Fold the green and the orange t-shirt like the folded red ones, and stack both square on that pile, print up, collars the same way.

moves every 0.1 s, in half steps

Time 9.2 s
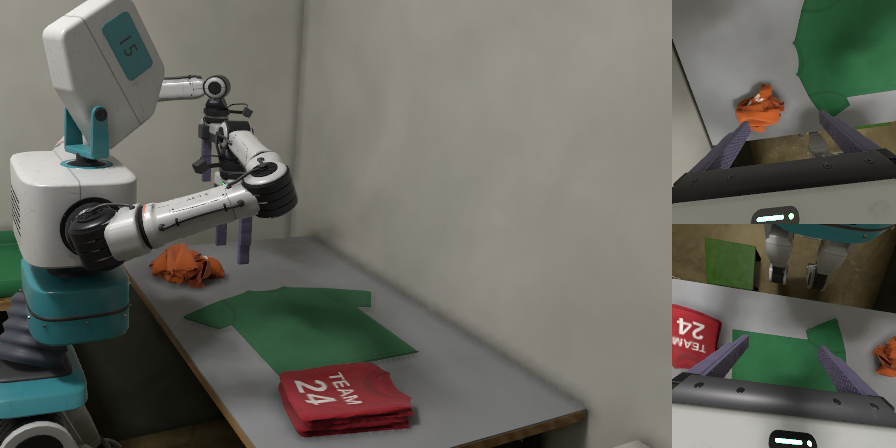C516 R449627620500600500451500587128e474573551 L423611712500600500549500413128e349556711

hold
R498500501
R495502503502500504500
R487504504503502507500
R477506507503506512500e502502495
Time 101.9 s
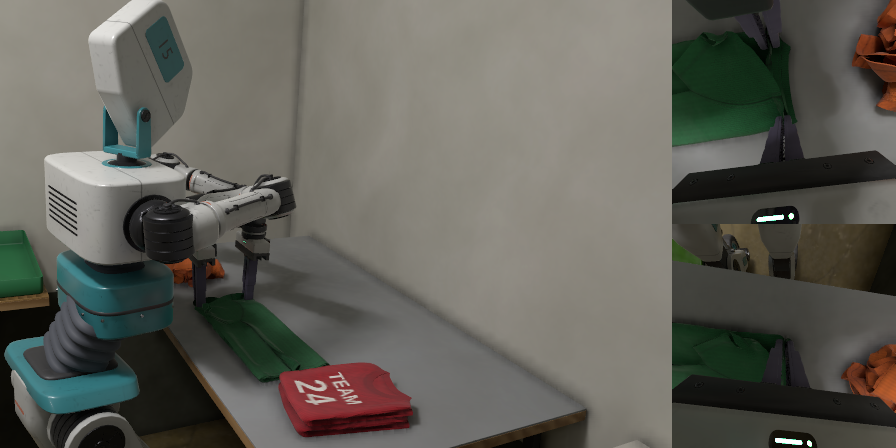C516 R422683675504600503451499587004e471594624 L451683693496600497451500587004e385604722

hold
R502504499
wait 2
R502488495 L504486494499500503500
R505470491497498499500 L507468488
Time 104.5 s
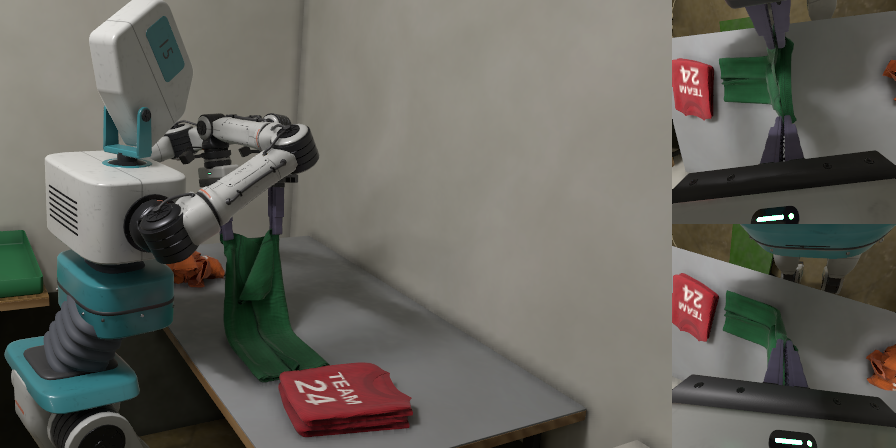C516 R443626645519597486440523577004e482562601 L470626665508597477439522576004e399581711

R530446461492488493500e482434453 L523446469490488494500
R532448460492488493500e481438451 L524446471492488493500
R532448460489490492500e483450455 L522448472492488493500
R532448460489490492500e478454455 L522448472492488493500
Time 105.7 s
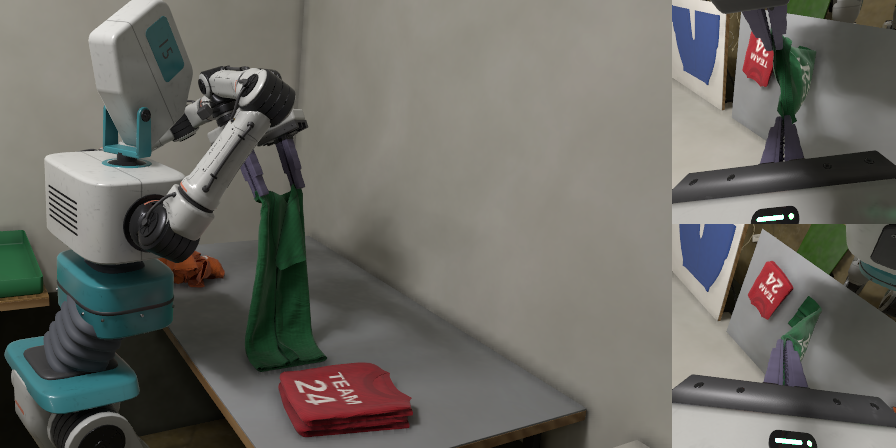C516 R465591621546586479427550548004e469534569 L484592648538587468426549546004e400567704

R541450465493480486500e502496457 L519450480491480486500
R540450468493480486500e490492456 L518452482491480486500
R537452471490482485500e480488454 L515452484493480486500
R535454472492482484500e476488454 L513454485493480486500
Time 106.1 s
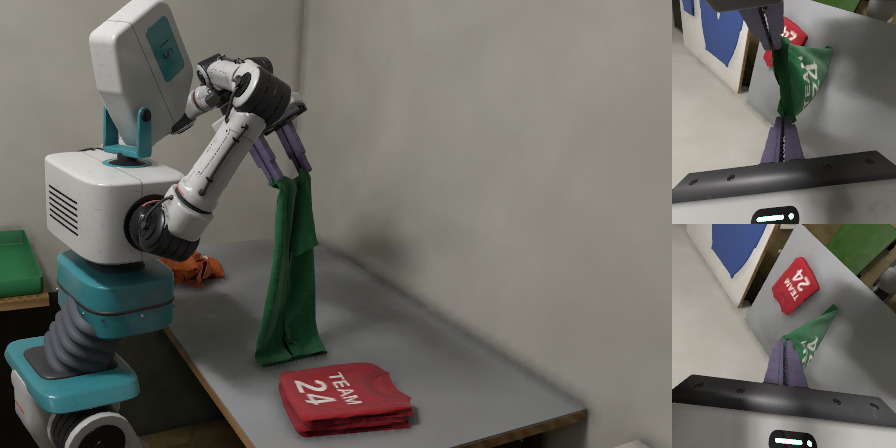C516 R474581614557580482427560534004e468532559 L487581644552580471426559531004e398562702

R534458479493482486500e479490457 L513458489492480484500
R532460484493482486500e485494465 L512462492493480486500
R529464491491482486500e492498473 L511466495491480486500
R527468496493480486500e495500480 L510468497492480488500
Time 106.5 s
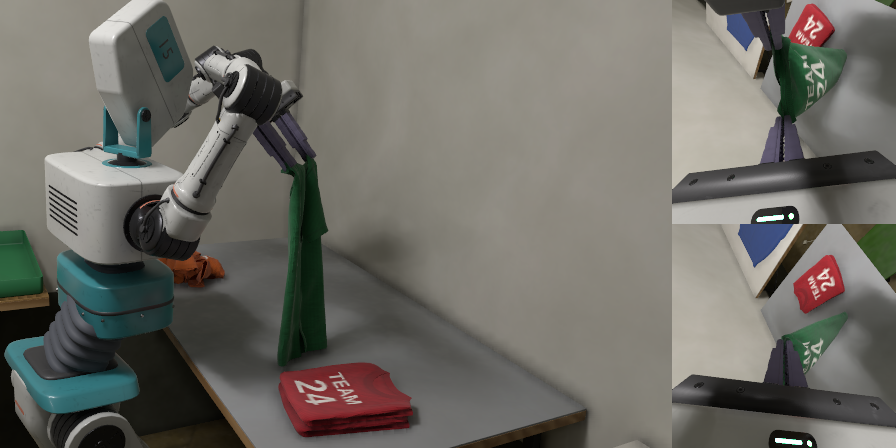C516 R481572611567573487430568520004e465531551 L490573643564573475429568516004e395558702

R527472505497480488500e502504481 L505472502495480489500
R525474510497480490500 L504474505496478491500
R524476513498478492500 L506476508496478491500
R525478515498478492500 L507478510497478493500
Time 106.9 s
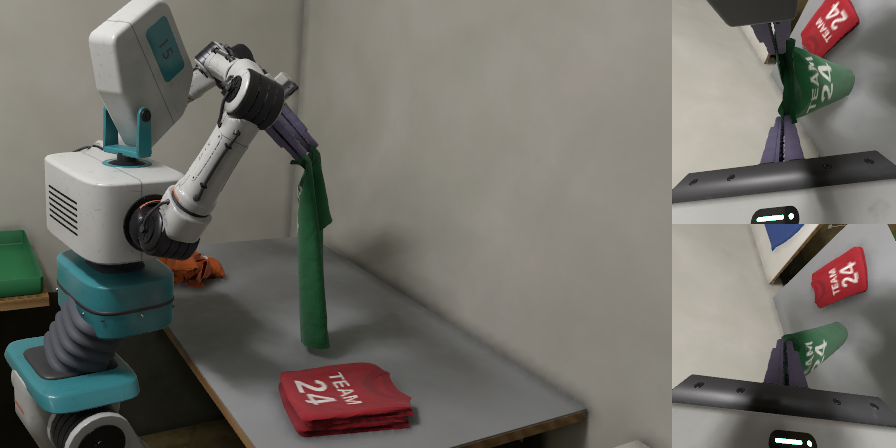C516 R486567613573568498432573508004e466533547 L491567644572568484432573503004e392554701

R528482518498480492500 L506482513497480493500
R529482519498480492500 L507482514497480493500
R531482518499478494500 L506482517497480493500
R531484518499480494500 L506484517497480495500
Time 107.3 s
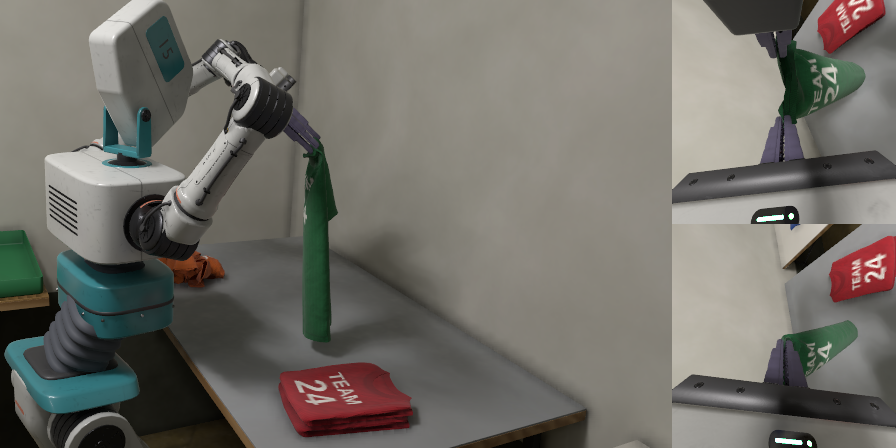C516 R493563617576564509436576497004e470536544 L492564647577564494436576491004e390551699

R531486518499482494500 L507486519497480495500
R530488521499482494500 L506488522497480493500
R532488520501482493500 L506488522498482492500
R529490519501482493500 L506488522499484494500
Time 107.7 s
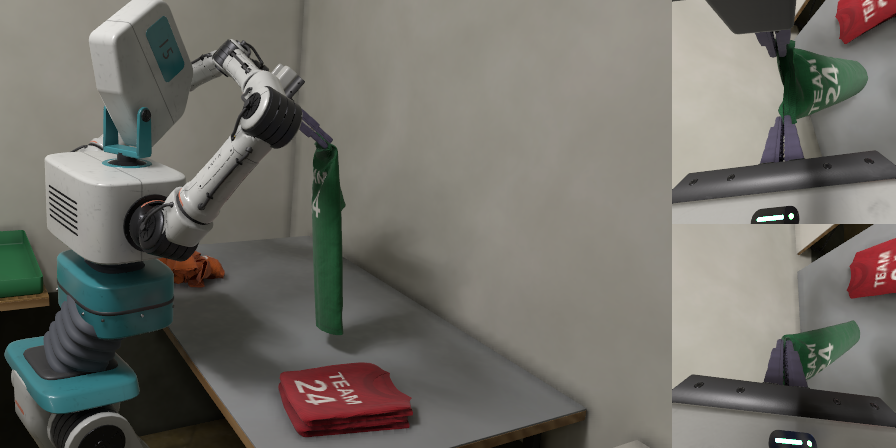C516 R499561621577561517440579489004e474539542 L493561651580560502441579482004e389549698

R529492519499482494500 L503492521497484495500
R527494518499484494500 L501494521497484495500
R517496512500490496500 L501496515498490496500
hold
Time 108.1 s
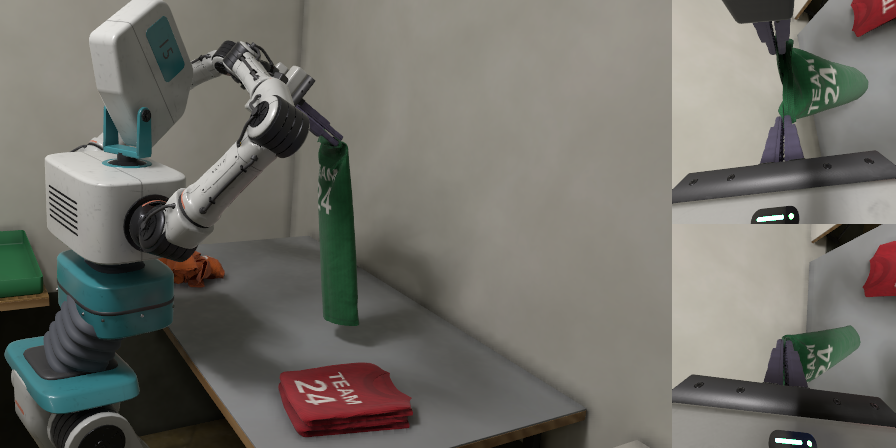C516 R504559624577558526444581482004e477542540 L494560655581557510446581475004e388547697

R500500500500500500500
hold
hold
hold
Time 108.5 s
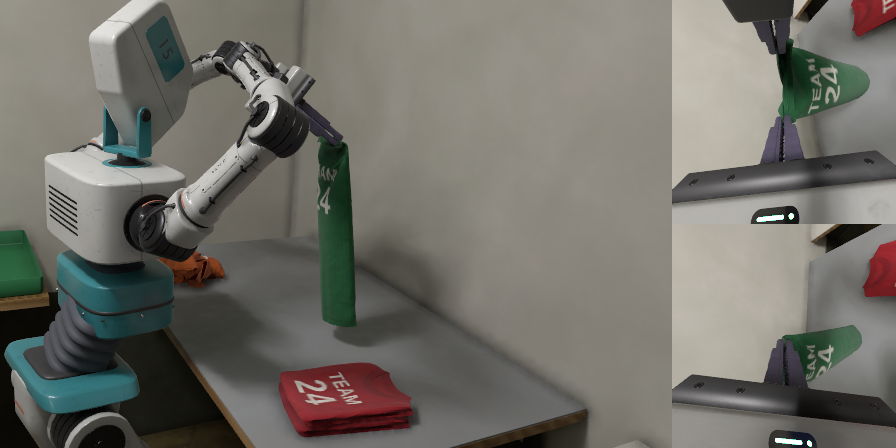C516 R504559624577559526444581483004e477543540 L494560655581557510446581475004e388547697

hold
hold
hold
hold
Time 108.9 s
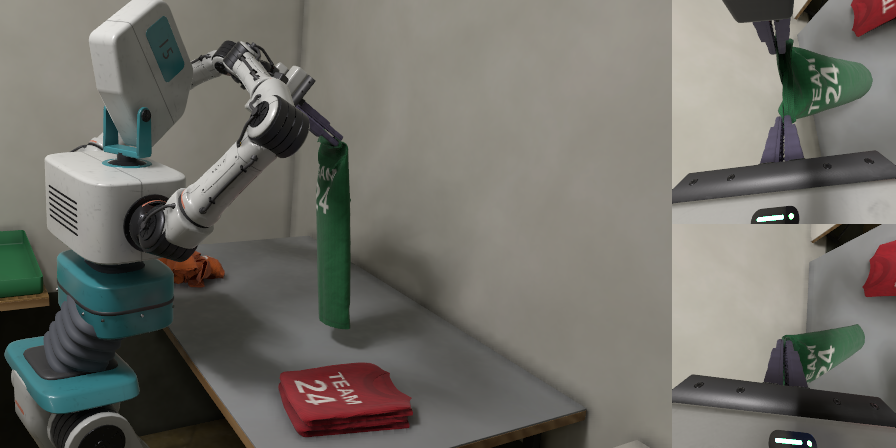C516 R504559624577558526444581483004e477543540 L494560655581557510446581475004e388547697

hold
hold
hold
hold
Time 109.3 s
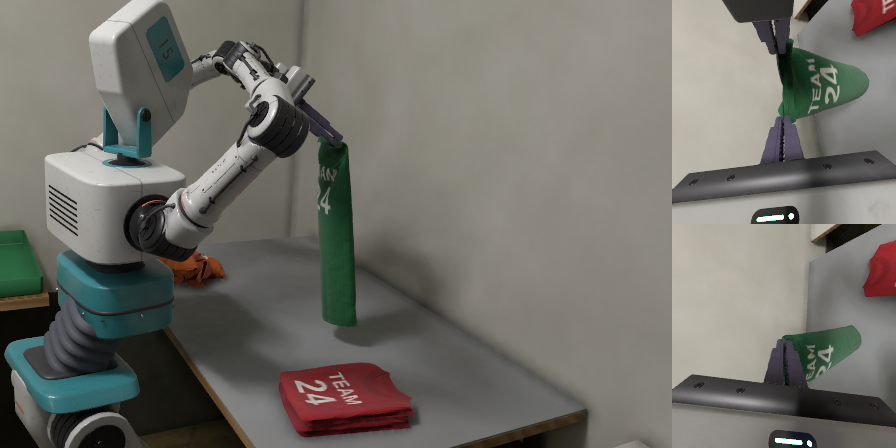C516 R504559624577558526444581483004e477543540 L494560655581557510446580475004e388547697

hold
hold
hold
hold
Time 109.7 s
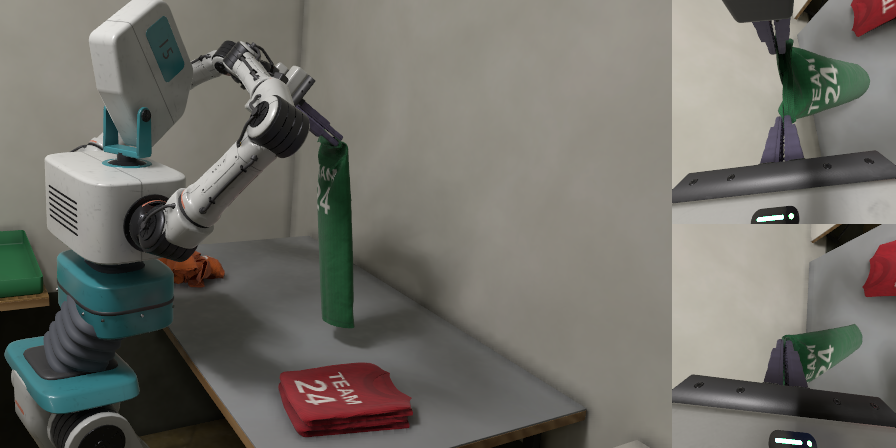C516 R504559624577558526444581483004e477543540 L494560655581557510446580475004e388547697

hold
hold
hold
hold
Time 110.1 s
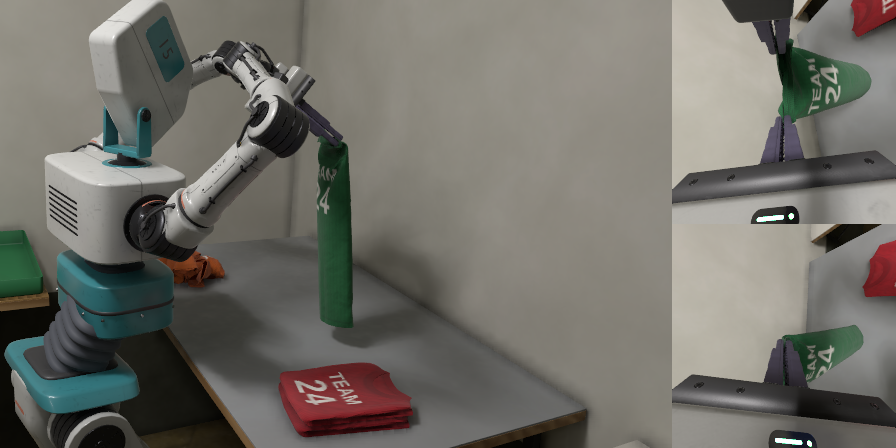C516 R504559624577558526444581483004e477543540 L494560655581557510446581475004e388547697

hold
hold
hold
hold
hold
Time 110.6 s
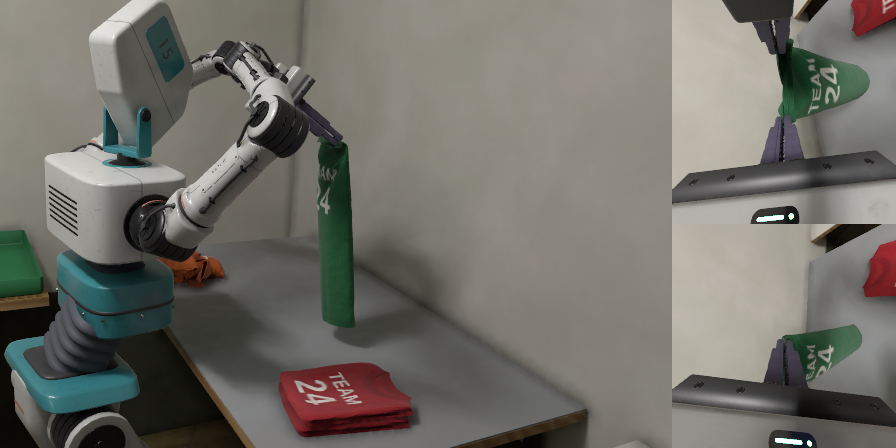C516 R504559624577558526444581483004e477543540 L494560655581557510446581475004e388547697

R509498514500494500500 L504498509499494498500
R517496527499488498500 L507496519499488498500e497490493
R523496534499486498500 L509496523498486496500e497490490
R524496535499486498500 L509496523498486496500e500494491
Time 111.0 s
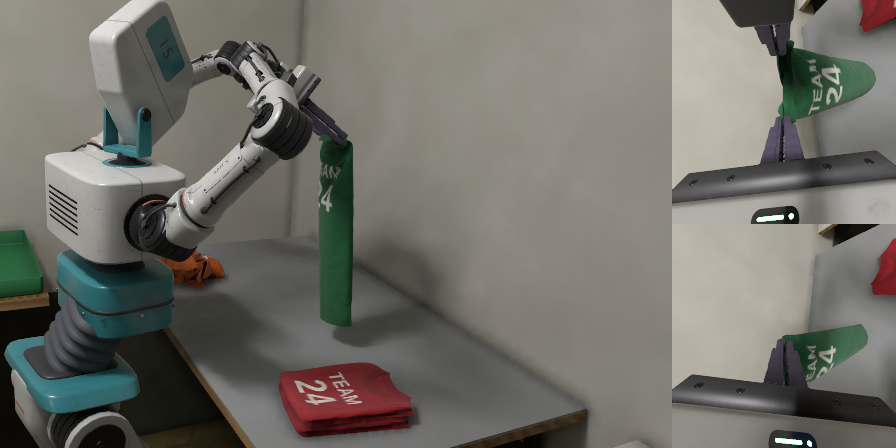C516 R506559628576558530446581479004e479544541 L495559658581557514448581472004e388546696

R524496537501484497500 L510496526498484496500e502494490
R527496538500482496500 L511494528498482496500
R528496540500482496500 L511494528497482495500
R527496543501482497500 L510494531497482495500
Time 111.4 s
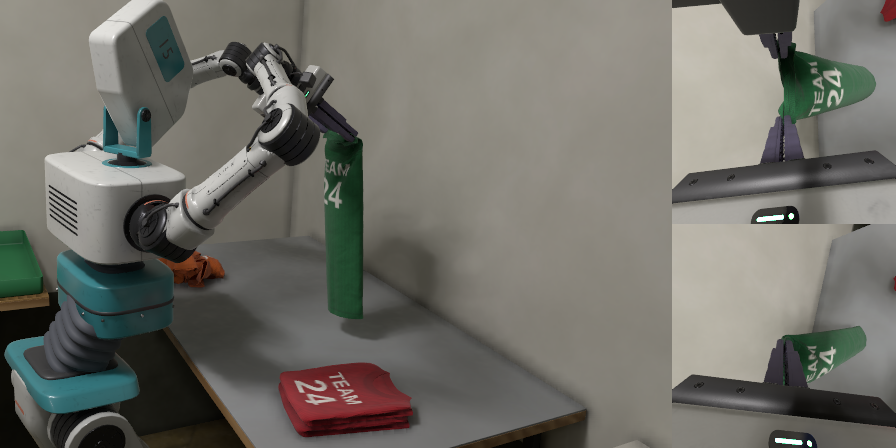C516 R513558637572557540451582472004e482546543 L497558664580555524455582464004e388545694

R528496544501482497500 L510496531498482496500
R530496543500482496500 L510496531498482496500
R530496543500480496500 L510494531497482495500
R528494544500480496500e511508513 L510494531499480494500
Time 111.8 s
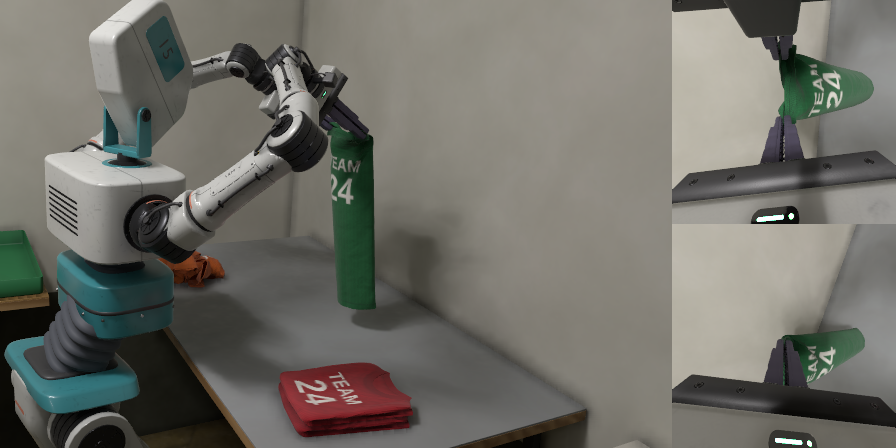C516 R519557647567556549457583465004e486549546 L500557671578553534463582457004e390544692

R528494544500482496500 L510494531499480494500
R527496543501482497500 L509494529497482495500
R527496543501480497500 L510494531498482496500
R527496543500480496500 L510496531498482496500
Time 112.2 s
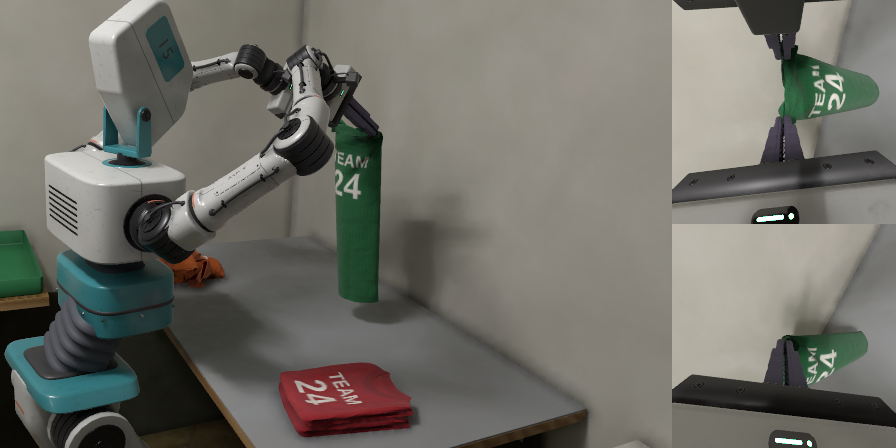C516 R525556657560554558464584459004e488552550 L502556678574551544472583452004e392544689

R526496541500482496500 L509496529498482496500
R525496539499484498500 L508496527497484495500
R524496537499484498500 L508496525500484496500
R523496534501484497500e505506520 L506496526500484496500
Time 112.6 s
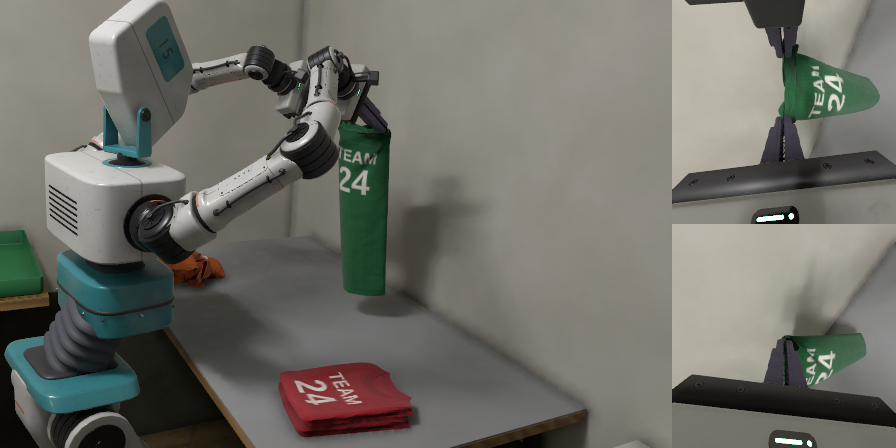C516 R531555666553554565471584454004e491554555 L504555684569549553481583448004e395544685

R521496530501486497500 L506494522498486496500
R517496527501488497500 L505496520498488496500
R510498517 L503498512499492498500
R505500506501498497500 Le499494494
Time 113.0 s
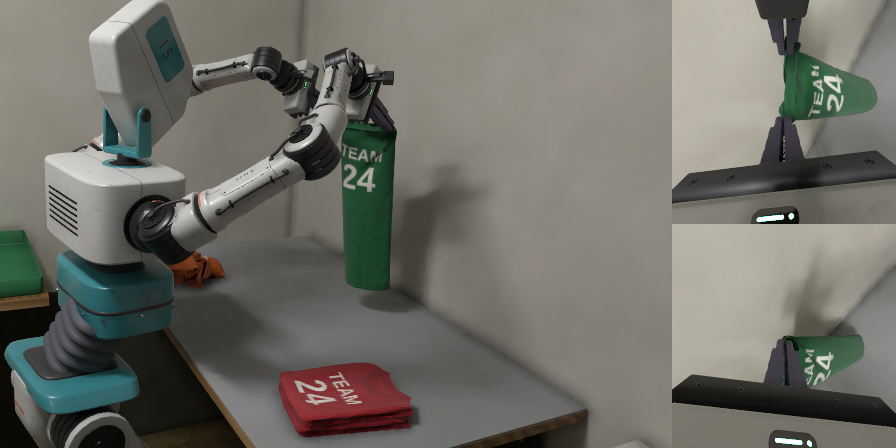C516 R535555671548554570476584452004e492555559 L505555688566548558487583446004e398545683

hold
hold
hold
R500500500
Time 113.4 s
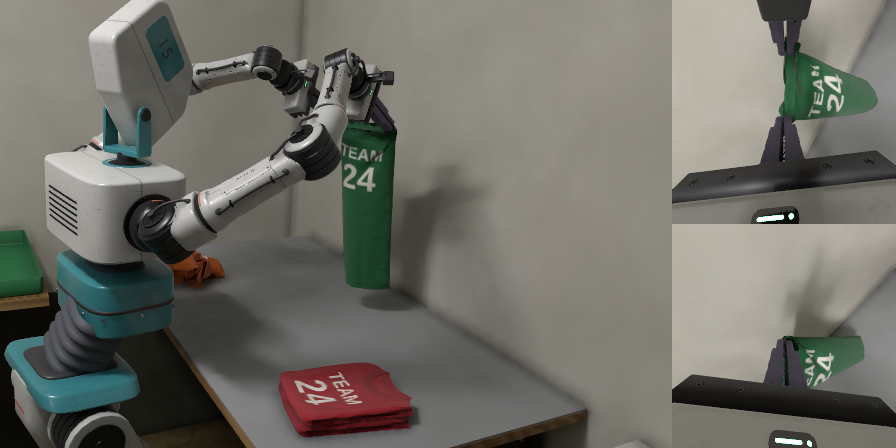C516 R535555671548553570477585452004e492555559 L505555688566548558487583446004e397544682

hold
B500500499
B500500494
B500500483
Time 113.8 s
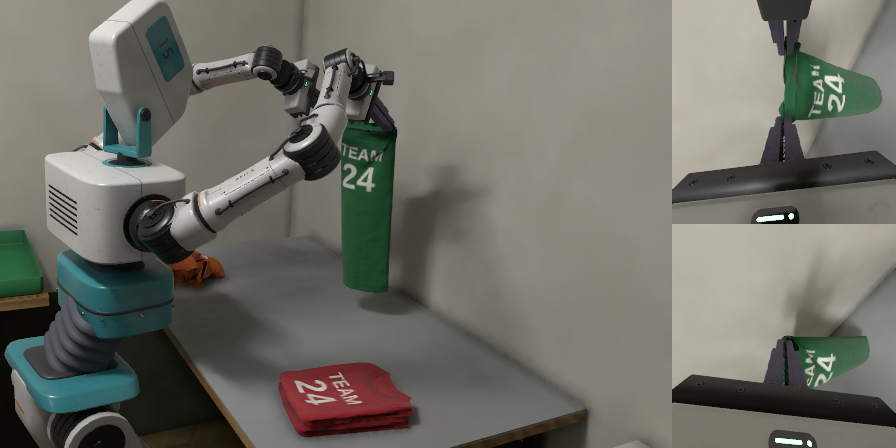C516 R535555671548553570477585452004e492555558 L505555688566548558487583446004e398544682

B500500470
R502500495 L501500497 B500500458
L501500497 B500500449
L501500497 B500500440
